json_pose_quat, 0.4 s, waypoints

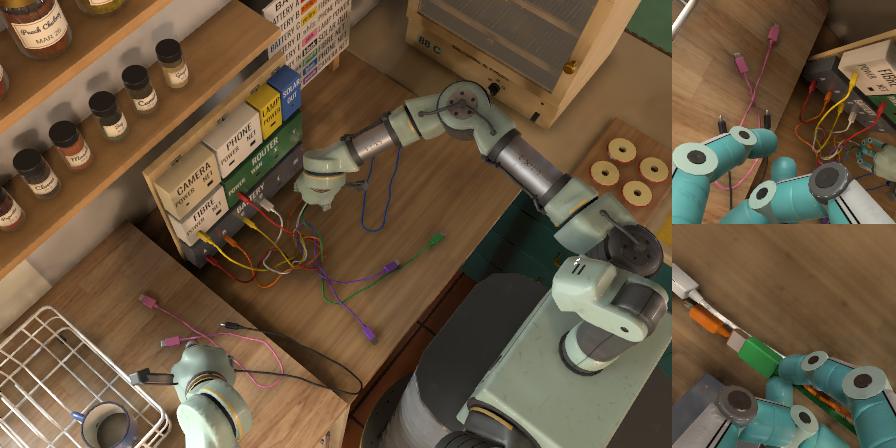R 623 -114 43, 26 -19 -95, -9 97 -22, 13, tips 0 28 100, 8 1 144, -8 1 144. L 486 338 298, 58 -27 -77, 70 -32 64, 20, tips 0 -28 100, 12 -7 146, -11 -7 146. Base. Camera 148 435 1333, 27 -36 -89, -77 -64 2
{"right": {"position": [0.623, -0.114, 0.043], "rotation": [0.125, -0.060, 0.985, -0.102], "gripper": 0.013, "thumb": [0.000, 0.028, 0.100], "index": [0.008, 0.001, 0.144], "middle": [-0.008, 0.001, 0.144]}, "left": {"position": [0.486, 0.338, 0.298], "rotation": [0.288, 0.790, 0.509, 0.184], "gripper": 0.020, "thumb": [0.000, -0.028, 0.100], "index": [0.012, -0.007, 0.146], "middle": [-0.011, -0.007, 0.146]}, "base": [0.000, 0.000, 0.000]}

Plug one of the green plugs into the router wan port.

{"right": {"position": [0.621, -0.116, 0.037], "rotation": [0.127, -0.028, 0.987, -0.090], "gripper": 0.010, "thumb": [0.000, 0.028, 0.101], "index": [-0.005, -0.002, 0.137], "middle": [0.005, -0.002, 0.137]}, "left": {"gripper": 0.021, "thumb": [0.000, -0.029, 0.102], "index": [0.012, -0.008, 0.146]}, "base": [0.001, 0.000, -0.001]}
